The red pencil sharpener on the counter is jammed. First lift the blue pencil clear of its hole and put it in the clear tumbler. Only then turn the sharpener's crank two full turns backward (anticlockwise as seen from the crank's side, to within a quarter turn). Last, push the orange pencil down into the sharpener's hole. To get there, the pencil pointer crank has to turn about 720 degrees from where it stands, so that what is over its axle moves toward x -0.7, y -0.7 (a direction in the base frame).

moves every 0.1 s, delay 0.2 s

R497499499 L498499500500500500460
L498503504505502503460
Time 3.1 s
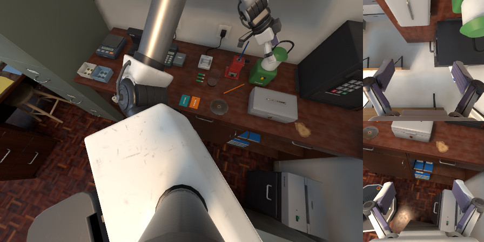C568 R639595217511563577599492491096e589528118 L602596367573564476536495593096e510507355

L497509510514506509460
L497514514520509513465
L497515516522510515500
L497515517523510515500
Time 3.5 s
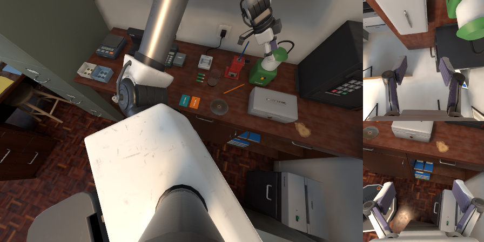C568 R639595217511563577599493491096e589528118 L601599370564574481543485589049e514506352

L496515517523510515500
L496514517522511516500
L496514517521511517500
L496514517520511517500
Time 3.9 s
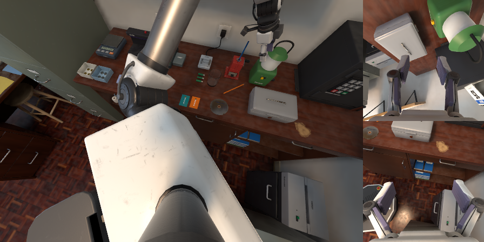C568 R639595217511563577599493491096e589528119 L600605377545589498561471574050e522507347

L496514517518511518500
L495514517517512520500
L495515517515513521500
L495515517515513522500
